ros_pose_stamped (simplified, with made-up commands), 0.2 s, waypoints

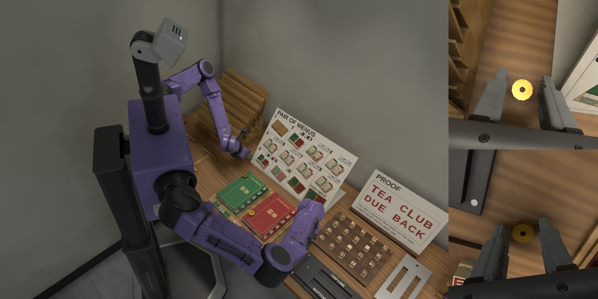R 513 -223 17, 0 0 -100, -85 53 0, 38. L 449 277 22, 57 29 -77, 46 -89 0, 38. Base. Camera 67 -757 1177, 17 68 -72, 97 -24 0
right_pose: {position: {x: 0.5130, y: -0.2231, z: 0.0175}, orientation: {x: 0.483, y: -0.876, z: -0.001, w: 0.000}}
right_gripper: {position: 0.0379}
left_pose: {position: {x: 0.4491, y: 0.2771, z: 0.0220}, orientation: {x: -0.913, y: -0.222, z: -0.332, w: 0.080}}
left_gripper: {position: 0.0383}
base: {forward: 0.0000, left: 0.0000, turn_left: 0.000}

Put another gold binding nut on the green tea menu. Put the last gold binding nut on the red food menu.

right_pose: {position: {x: 0.5129, y: -0.2233, z: 0.0149}, orientation: {x: 0.483, y: -0.876, z: 0.000, w: -0.001}}
left_pose: {position: {x: 0.4494, y: 0.2773, z: 0.0202}, orientation: {x: -0.914, y: -0.222, z: -0.331, w: 0.079}}
base: {forward: 0.0000, left: -0.0001, turn_left: 0.000}
